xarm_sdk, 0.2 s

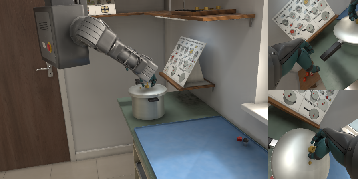R 504 50 201, -1 0 -100, 82 -57 -1, 37, tips 13 20 124, 24 72 125, 6 72 125, -10 41 61. L 565 324 245, 1 0 -100, -87 49 -1, 60, tips 15 -9 124, 21 -84 125, 4 -84 125, -12 -85 121. Base. Camera -391 -1279 687, 49 82 -31, 85 -53 -6
right.set_servo_cartesian([503.6, 50.3, 200.6, -179.5, 0.2, 55.5])
right.set_gripper_position(326)
right.move_thumb(13.5, 20.1, 124.1)
right.move_index(24.0, 72.0, 125.2)
right.move_middle(5.8, 71.9, 124.6)
right.move_ring(-10.2, 41.1, 61.0)
left.set_servo_cartesian([565.1, 323.7, 245.1, -179.6, 0.3, -119.6])
left.set_gripper_position(533)
left.move_thumb(15.1, -9.1, 124.3)
left.move_index(20.8, -84.5, 125.2)
left.move_middle(4.1, -84.3, 125.2)
left.move_ring(-12.2, -84.6, 121.5)
base.move(0.0, 0.0, 0.0)

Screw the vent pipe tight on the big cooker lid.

right.set_servo_cartesian([503.4, 50.5, 200.8, -179.5, 0.2, 55.6])
right.set_gripper_position(340)
right.move_thumb(14.9, 19.9, 124.1)
right.move_index(24.0, 72.7, 125.2)
right.move_middle(5.8, 72.5, 124.6)
right.move_ring(-10.2, 40.5, 64.4)
left.set_gripper_position(531)
left.move_thumb(15.2, -8.7, 124.4)
left.move_index(20.6, -85.1, 125.0)
left.move_middle(4.1, -84.1, 125.2)
left.move_ring(-12.1, -84.5, 121.0)
base.move(-0.2, 0.1, 0.0)
